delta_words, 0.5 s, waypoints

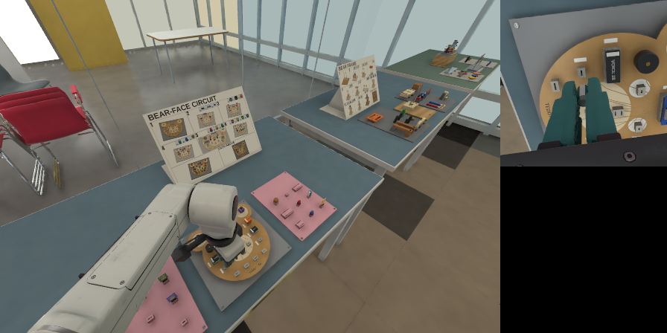R -61 517 218, 0 100 0, -69 0 73, 11. Base. Camera 585, 0 67 74, 100 0 0

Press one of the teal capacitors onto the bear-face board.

R left 5 down 15 near 6 cw 4 close 11 B500500500
